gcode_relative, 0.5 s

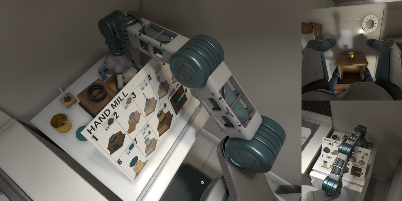R 682 -168 56, 0 0 -100, -65 76 0, 118, tips 0 -70 157, 70 0 157, 0 67 158, -68 0 158. Base. Camera 335 161 696, 25 -42 -87, -82 -57 5

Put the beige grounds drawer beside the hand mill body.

G91 G1 X0.7 Y3.5 Z-0.6 A0.0 B0.0 C0.0 S105.3
M100 (thumb) 0.0 -7.8 0.0
M100 (index) 8.6 0.0 0.0
M100 (middle) 0.0 13.3 2.8
M100 (ring) -12.1 0.0 2.7
